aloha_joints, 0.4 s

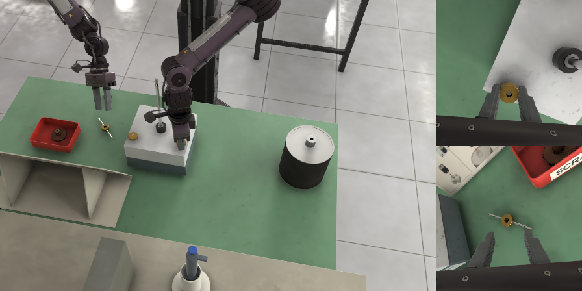R joints 59 68 -126 114 18 -32 -59, 401 -239 821, 61 19 -77, -30 -84 -45, 44. L joints 94 9 -127 69 -56 16 -96, 552 79 899, 0 0 -100, -94 -35 0, 27. Torso joints 821. Base. Camera 1376 309 2025, -59 -8 -80, -18 98 4
[1.636, 0.160, -2.218, 1.211, -0.983, 0.272, -1.675, 0.24, 1.033, 1.194, -2.196, 1.984, 0.317, -0.559, -1.032, 0.40, 0.821, 0.000, 0.000, 0.000]

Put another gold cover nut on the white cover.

[1.638, 0.158, -2.242, 1.217, -0.957, 0.283, -2.344, 0.15, 0.942, 1.160, -2.173, 1.928, 0.460, -0.522, -1.387, 0.40, 0.824, 0.000, 0.000, 0.000]
